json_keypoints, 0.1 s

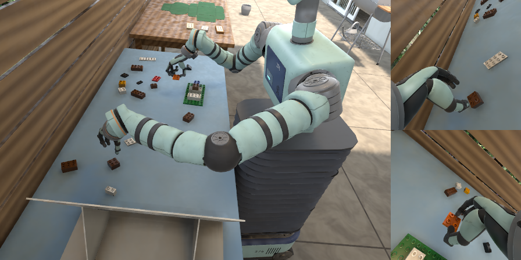R 439 -323 845, -6 15 -99, 97 -22 -10, 16, tips 14 19 91, 15 58 92, 5 38 53. L 662 135 828, 0 0 -100, -71 70 0, 40, tips 13 -13 104, 18 -66 105, 3 -66 105. Base. Camera 485 764 1448, -11 -75 -65, -99 8 9
{"right": {"points": [447.1, -340.5, 963.0, 421.6, -318.6, 846.4, 457.0, -326.8, 842.9], "thumb": [14.4, 18.6, 91.2], "index": [14.6, 57.8, 91.7], "middle": [5.0, 37.6, 52.9]}, "left": {"points": [661.8, 134.8, 948.3, 640.5, 155.8, 828.3, 683.1, 113.5, 828.3], "thumb": [12.9, -13.1, 104.2], "index": [18.0, -65.8, 105.1], "middle": [3.3, -65.7, 104.8]}, "base": [0.0, 0.0, 0.000]}

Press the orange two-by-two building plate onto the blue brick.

{"right": {"points": [411.9, -374.1, 946.1, 391.3, -352.7, 829.3, 412.4, -357.0, 826.8], "thumb": [14.8, 25.0, 88.7], "index": [15.5, 50.8, 89.1], "middle": [5.0, 37.7, 52.8]}, "left": {"points": [661.9, 134.8, 948.3, 640.5, 156.0, 828.2, 683.4, 113.6, 828.3], "thumb": [13.0, -13.3, 104.2]}, "base": [0.2, 0.0, 0.000]}
